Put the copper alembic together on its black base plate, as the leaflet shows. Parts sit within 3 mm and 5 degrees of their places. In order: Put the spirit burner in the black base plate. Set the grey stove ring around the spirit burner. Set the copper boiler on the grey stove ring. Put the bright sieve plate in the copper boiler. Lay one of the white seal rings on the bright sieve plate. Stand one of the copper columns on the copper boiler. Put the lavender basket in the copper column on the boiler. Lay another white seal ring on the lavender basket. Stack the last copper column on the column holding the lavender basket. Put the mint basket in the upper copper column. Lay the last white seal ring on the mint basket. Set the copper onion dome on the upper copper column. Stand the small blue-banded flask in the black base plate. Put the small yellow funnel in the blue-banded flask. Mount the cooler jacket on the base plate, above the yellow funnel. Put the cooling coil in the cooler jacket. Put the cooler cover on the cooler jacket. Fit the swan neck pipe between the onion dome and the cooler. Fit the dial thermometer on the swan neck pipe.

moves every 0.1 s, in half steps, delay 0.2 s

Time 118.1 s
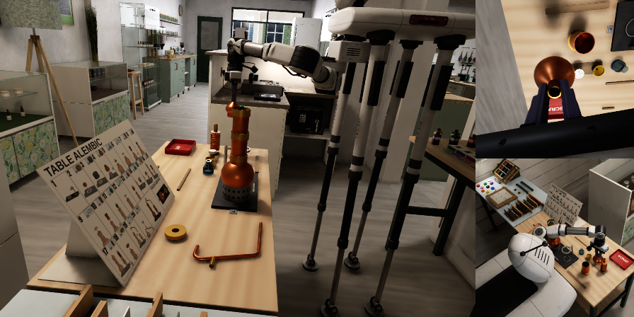C520 R499560595500600499508499400018e560509526

B501499564
B501499571
R500498500 B500499577
B500500580
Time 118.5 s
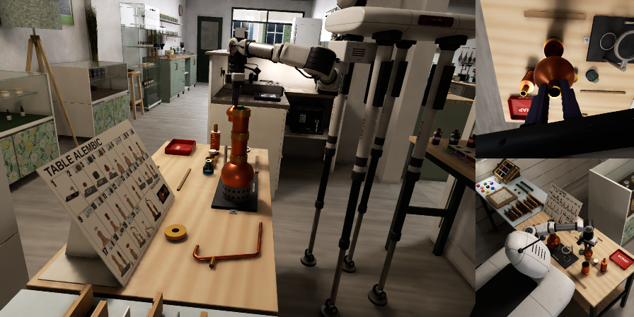C520 R502560569500600499524499403018e574509510

B500499582
B501499583
B501499582
B501500578
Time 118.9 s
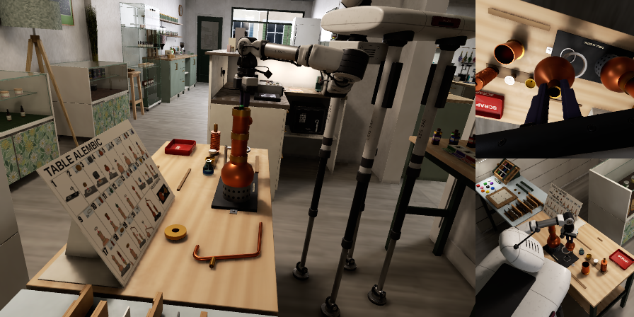C520 R515560530500600500548499412018e597509492

B500500573
B500499566
B500499558
B500499549
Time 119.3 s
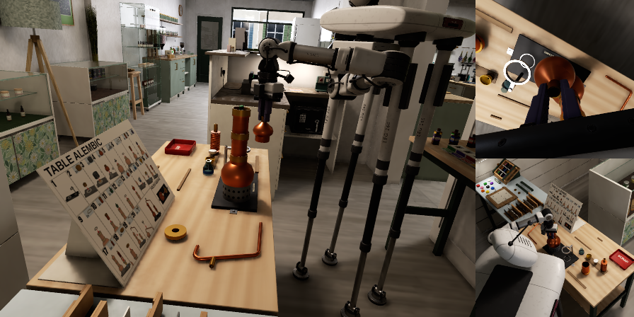C520 R530560504500600500563500422018e621509481

B500500539
B500500527
B501500514
hold
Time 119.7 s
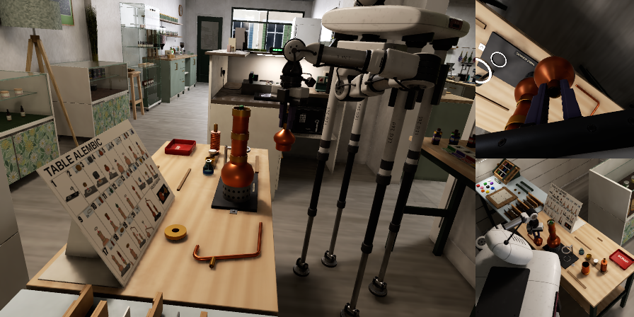C520 R544560487500600500573500431018e635509477

hold
hold
hold
hold
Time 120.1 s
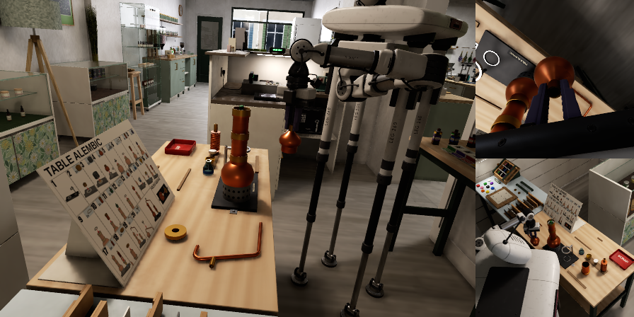C520 R545560486501600500573499432018e635509476

hold
R500476500
R500450500
R496418501500502500500
R487398502500506500500
